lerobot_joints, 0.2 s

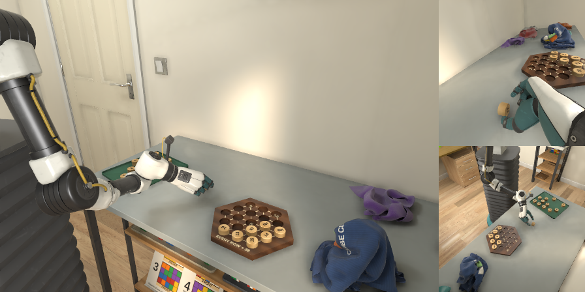R joints -12 18 82 -43 -53 149, 384 -479 818, 69 -17 -71, -24 -97 0, 32, tips 15 15 124, 15 79 125, 7 44 74, -10 40 66, -22 39 59. Torso joints 446. Base. Camera -492 -715 1359, 90 18 -40, 19 -98 -1
{"j1.pos": -12.0, "j2.pos": 18.5, "j3.pos": 81.7, "j4.pos": -42.5, "j5.pos": -52.8, "j6.pos": 149.0, "grip.pos": 33, "thumb_x.pos": 15.2, "thumb_y.pos": 14.7, "thumb_z.pos": 124.3, "index_x.pos": 15.3, "index_y.pos": 79.3, "index_z.pos": 125.2, "middle_x.pos": 6.5, "middle_y.pos": 43.5, "middle_z.pos": 74.3, "ring_x.pos": -10.0, "ring_y.pos": 40.4, "ring_z.pos": 65.8, "little_x.pos": -21.7, "little_y.pos": 39.3, "little_z.pos": 59.2, "t1.pos": 445.6, "forward.pos": 0.0, "left.pos": 0.0, "turn_left.pos": 0.0}

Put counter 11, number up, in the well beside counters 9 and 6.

{"j1.pos": -9.3, "j2.pos": 17.3, "j3.pos": 77.9, "j4.pos": -44.0, "j5.pos": -52.7, "j6.pos": 150.4, "grip.pos": 27, "thumb_x.pos": 15.2, "thumb_y.pos": 16.7, "thumb_z.pos": 124.3, "index_x.pos": 15.3, "index_y.pos": 77.3, "index_z.pos": 125.1, "middle_x.pos": 5.5, "middle_y.pos": 43.5, "middle_z.pos": 74.3, "ring_x.pos": -10.1, "ring_y.pos": 40.1, "ring_z.pos": 65.5, "little_x.pos": -20.7, "little_y.pos": 39.3, "little_z.pos": 59.2, "t1.pos": 445.5, "forward.pos": 0.1, "left.pos": 0.0, "turn_left.pos": 0.0}
